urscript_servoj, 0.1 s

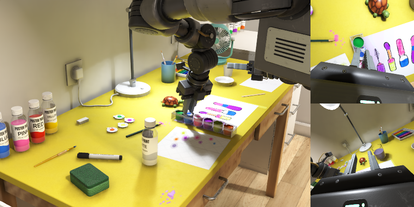R joints 35 49 -93 111 49 -16 -121, 537 -192 169, 89 46 -7, 42 -86 -29, 33. L joints 76 2 -111 84 -61 -31 -18, 531 14 48, 34 -5 -94, -14 -99 0, 14. Torso joints 772. Camera -398 806 591, 75 -53 -40, -57 -82 1
servoj([0.6083, 0.8502, -1.6258, 1.9345, 0.8540, -0.2761, -2.1197]) # right
rq_move(179) # right
servoj([1.3237, 0.0352, -1.9377, 1.4663, -1.0660, -0.5411, -0.3146]) # left
rq_move(222) # left
set_torso([0.772])

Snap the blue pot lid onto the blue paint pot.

servoj([0.6114, 0.8486, -1.6252, 1.9271, 0.8485, -0.2761, -2.1111]) # right
servoj([1.3050, 0.0294, -1.9486, 1.4313, -1.0385, -0.5381, -0.3447]) # left
